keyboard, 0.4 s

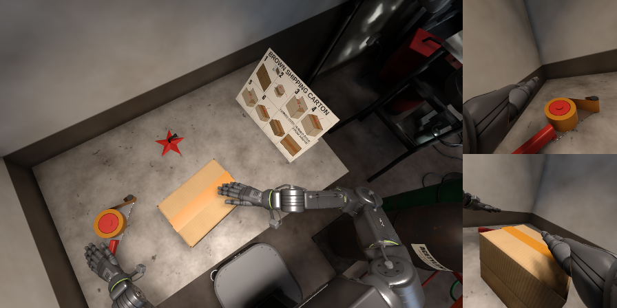R 92 846 116, -37 89 -27, -82 -18 55, 25, tips 46 87 63, 23 120 81, 4 129 86, -15 121 82, -34 103 72. L -314 921 -28, -8 86 51, 92 26 -30, 25, tips 47 -87 63, 22 -121 81, 4 -129 86, -15 -122 82, -34 -103 72. Base. Camera 1821, 8 94 34, 100 -8 0

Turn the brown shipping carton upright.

R> d18 f5 w28 k12 e2 j8 x1 L> d45 r4 i14 e7 l5
